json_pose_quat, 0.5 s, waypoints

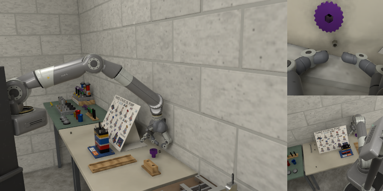R 566 -519 43, 14 -1 -99, 28 96 3, 24, tips 0 -25 158, 30 122 160, 0 23 160, -30 122 159. Base. Camera -707 -1123 645, 86 47 -21, 48 -88 -3
{"arm": {"position": [0.566, -0.519, 0.043], "rotation": [0.069, 0.144, 0.987, 0.005], "gripper": 0.024, "thumb": [0.000, -0.025, 0.158], "index": [0.030, 0.122, 0.160], "middle": [0.000, 0.023, 0.160], "ring": [-0.030, 0.122, 0.159]}, "base": [0.000, 0.000, 0.000]}

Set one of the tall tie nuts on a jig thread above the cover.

{"arm": {"position": [0.564, -0.516, 0.003], "rotation": [0.070, 0.124, 0.990, 0.008], "index": [0.030, 0.125, 0.156], "middle": [0.000, 0.022, 0.160], "ring": [-0.030, 0.125, 0.156]}}
